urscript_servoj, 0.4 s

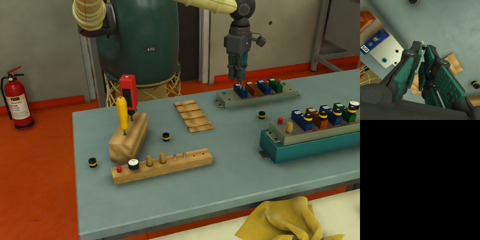R joints 123 6 68 93 123 73 39, 659 198 167, 0 0 -100, 60 -80 0, 8. Torso joints 555. Base. Camera 1681 -320 677, -82 25 -52, 30 95 -2
servoj([2.1521, 0.1090, 1.1873, 1.6298, 2.1545, 1.2785, 0.6795])
rq_move(237)
set_torso([0.555])
set_base([0.000, 0.000, 0.0000])

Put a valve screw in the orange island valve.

servoj([2.0921, 0.0320, 1.3154, 1.6519, 2.0918, 1.3275, 0.2142])
rq_move(255)
set_base([0.000, 0.000, -0.0003])
